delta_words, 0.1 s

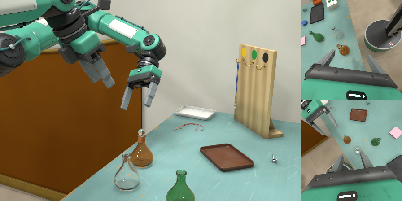R -115 164 734, 39 87 32, 63 1 -78, 55. L -47 291 951, -27 76 -60, -66 31 69, 105. Camera 447, 0 28 96, 100 0 0

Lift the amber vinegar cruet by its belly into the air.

R away 4 ccw 2 L down 16 near 8 tipnear 3 ccw 8 tipleft 4
